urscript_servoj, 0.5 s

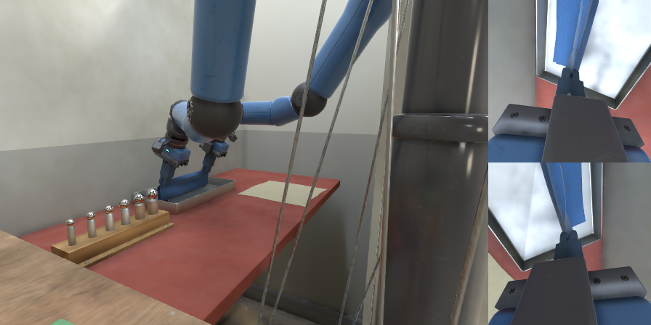R joints -13 26 63 4 -68 -101, 654 -64 879, 35 15 -93, 85 37 38, 3. L joints -16 12 85 -14 -79 -50, 570 132 878, 34 15 -93, -85 -37 -37, 2. Torso joints 770. Base. Camera -253 458 1082, 78 -60 -17, -61 -79 1
servoj([-0.2352, 0.4595, 1.1014, 0.0671, -1.1789, -1.7559]) # right
rq_move(248) # right
servoj([-0.2732, 0.2050, 1.4766, -0.2410, -1.3837, -0.8787]) # left
rq_move(248) # left
set_torso([0.770])
set_base([0.000, 0.000, 0.0000])

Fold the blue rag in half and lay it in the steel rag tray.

servoj([-0.2208, 0.3479, 1.1370, 0.0752, -1.1047, -1.7778]) # right
rq_move(250) # right
servoj([-0.3354, 0.1253, 1.4437, -0.2647, -1.2892, -0.7879]) # left
rq_move(255) # left
set_base([0.000, 0.000, -0.0005])
